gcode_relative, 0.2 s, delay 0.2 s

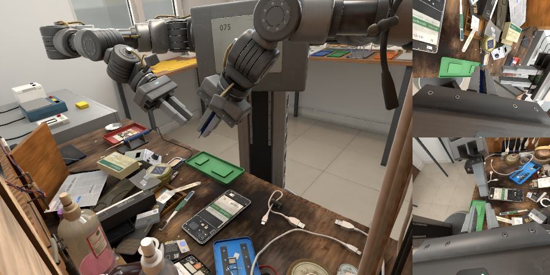R 416 -93 185, 7 76 -64, 100 -9 0, 20. L 435 -32 167, -5 -60 -80, -24 -77 59, 8. Base. Camera 915 199 425, -80 -38 -47, -37 92 -11

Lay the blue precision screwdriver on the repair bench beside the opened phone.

T2 G91 G1 X-1.9 Y-0.5 Z1.2 A-0.4 B0.8 C1.0 S0.2
